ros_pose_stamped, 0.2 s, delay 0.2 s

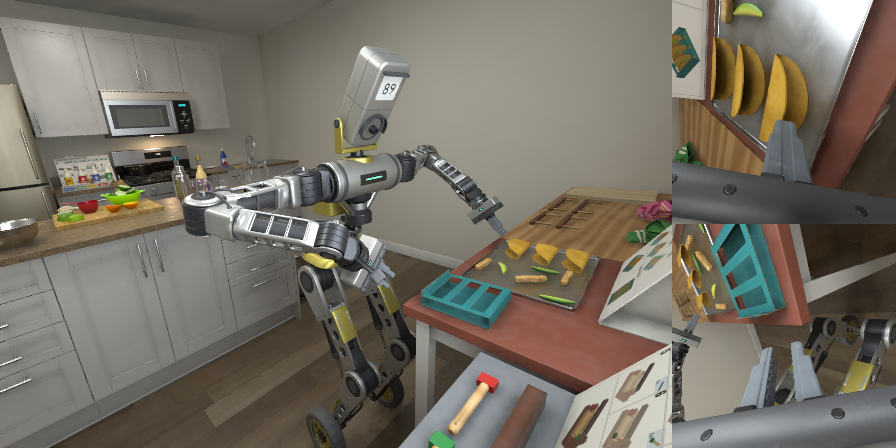R 334 -207 118, 2 74 -67, -2 -67 -74, 17. L 344 415 71, 67 4 -74, -74 -4 -67, 0. Base. Camera 785 -723 468, -74 61 -29, 65 76 -6
right_pose: {position: {x: 0.3343, y: -0.2065, z: 0.1176}, orientation: {x: -0.914, y: 0.013, z: -0.006, w: 0.406}}
right_gripper: {position: 0.0171}
left_pose: {position: {x: 0.3441, y: 0.4155, z: 0.0709}, orientation: {x: -0.680, y: 0.640, z: -0.245, w: 0.262}}
left_gripper: {position: 0.0000}
base: {forward: 0.0000, left: 0.0000, turn_left: 0.000}

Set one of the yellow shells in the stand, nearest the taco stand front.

right_pose: {position: {x: 0.3343, y: -0.2065, z: 0.1177}, orientation: {x: -0.914, y: 0.012, z: -0.007, w: 0.406}}
left_pose: {position: {x: 0.3462, y: 0.4148, z: 0.0526}, orientation: {x: -0.683, y: 0.637, z: -0.243, w: 0.263}}
